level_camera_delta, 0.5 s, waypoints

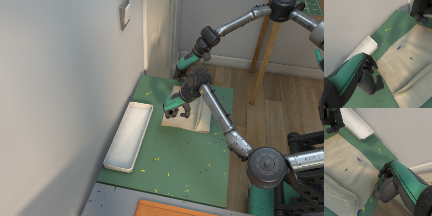R 126 786 986, 17 99 -4, -98 17 7, 10, tips 18 29 106, 18 65 108, 6 43 74, -10 40 66, -22 39 60. L 78 789 778, 18 98 -4, 90 -19 -40, 10, tips 17 -30 106, 18 -65 108, 6 -44 74, -10 -40 66, -22 -39 59. Base. Camera 834, 2 69 72, 100 -2 0

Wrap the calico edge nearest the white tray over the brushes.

R451507513504500519499t500500500i499499500m500500499r500500500l500500500 L451508512504500519501t500501500i500500500m500500500r500500500l500500500 B500500500
